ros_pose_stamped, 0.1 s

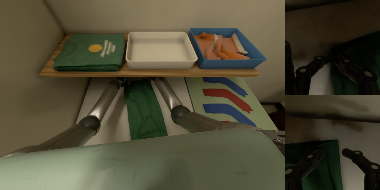R 724 -136 813, 44 0 -90, 4 -100 2, 34, tips 0 -26 145, 23 102 129, 0 25 146, -23 99 133. L 709 93 777, 49 -2 -87, -27 -95 -13, 0, tips 0 11 144, 23 -84 143, 0 -6 146, -23 -86 142. Base. Head -6 59. Camera 123 -7 1510, 51 -6 -86, -11 -99 0
right_pose: {position: {x: 0.7236, y: -0.1362, z: 0.8126}, orientation: {x: 0.974, y: 0.023, z: 0.227, w: 0.003}}
right_gripper: {position: 0.0340}
right_thumb: {thumb_x: 0.0000, thumb_y: -0.0262, thumb_z: 0.1447}
right_index: {index_x: 0.0230, index_y: 0.1022, index_z: 0.1293}
right_middle: {middle_x: 0.0000, middle_y: 0.0255, middle_z: 0.1462}
right_ring: {ring_x: -0.0230, ring_y: 0.0988, ring_z: 0.1325}
left_pose: {position: {x: 0.7092, y: 0.0926, z: 0.7766}, orientation: {x: -0.956, y: 0.149, z: -0.250, w: 0.030}}
left_gripper: {position: 0.0000}
left_thumb: {thumb_x: 0.0000, thumb_y: 0.0107, thumb_z: 0.1436}
left_index: {index_x: 0.0230, index_y: -0.0836, index_z: 0.1433}
left_middle: {middle_x: 0.0000, middle_y: -0.0057, middle_z: 0.1464}
left_ring: {ring_x: -0.0230, ring_y: -0.0864, ring_z: 0.1416}
base: {forward: 0.0000, left: 0.0000, turn_left: 0.000}
head: {pan: -0.110, tilt: 1.026}

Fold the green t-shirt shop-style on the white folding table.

right_pose: {position: {x: 0.7236, y: -0.1375, z: 0.8005}, orientation: {x: 0.976, y: 0.020, z: 0.215, w: -0.009}}
right_gripper: {position: 0.0364}
right_thumb: {thumb_x: 0.0000, thumb_y: -0.0277, thumb_z: 0.1447}
right_index: {index_x: 0.0230, index_y: 0.1025, index_z: 0.1290}
right_middle: {middle_x: 0.0000, middle_y: 0.0269, middle_z: 0.1462}
right_ring: {ring_x: -0.0230, ring_y: 0.1030, ring_z: 0.1284}
left_pose: {position: {x: 0.7096, y: 0.0925, z: 0.7763}, orientation: {x: -0.956, y: 0.149, z: -0.250, w: 0.030}}
left_thumb: {thumb_x: 0.0000, thumb_y: -0.0198, thumb_z: 0.1243}
left_index: {index_x: 0.0230, index_y: -0.0886, index_z: 0.1397}
left_middle: {middle_x: 0.0000, middle_y: 0.0379, middle_z: 0.1096}
left_ring: {ring_x: -0.0230, ring_y: -0.0871, ring_z: 0.1412}
base: {forward: -0.0001, left: -0.0002, turn_left: 0.000}
